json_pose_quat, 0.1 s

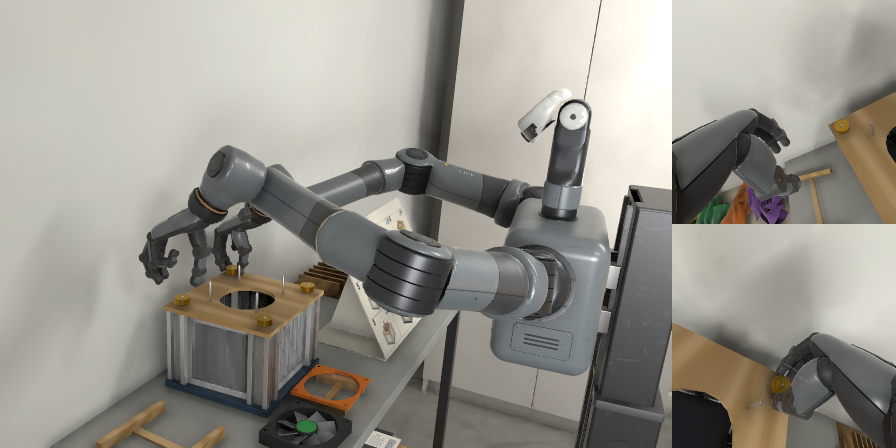R 692 39 197, -1 -1 -100, 97 -26 -1, 26, tips 17 25 123, 25 67 124, 6 67 125, -13 41 58. L 640 321 283, 0 0 -100, -99 -13 0, 44, tips 17 -17 123, 26 -77 124, 6 -77 125, -13 -40 67. Base. Camera 61 1182 697, 32 -90 -29, -94 -35 6
{"right": {"position": [0.692, 0.039, 0.197], "rotation": [0.001, -0.792, -0.610, 0.006], "gripper": 0.026, "thumb": [0.017, 0.025, 0.123], "index": [0.025, 0.067, 0.124], "middle": [0.006, 0.067, 0.125], "ring": [-0.013, 0.041, 0.058]}, "left": {"position": [0.640, 0.321, 0.283], "rotation": [0.000, 0.753, -0.658, 0.003], "gripper": 0.044, "thumb": [0.017, -0.017, 0.123], "index": [0.026, -0.077, 0.124], "middle": [0.006, -0.077, 0.125], "ring": [-0.013, -0.040, 0.067]}, "base": [0.000, 0.000, 0.000]}

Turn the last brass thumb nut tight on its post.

{"right": {"position": [0.692, 0.039, 0.198], "rotation": [0.001, -0.643, -0.766, 0.004], "gripper": 0.032, "thumb": [0.017, 0.021, 0.123], "index": [0.025, 0.071, 0.124], "middle": [0.006, 0.072, 0.125], "ring": [-0.013, 0.041, 0.060]}, "left": {"position": [0.640, 0.322, 0.283], "ring": [-0.013, -0.040, 0.066]}}
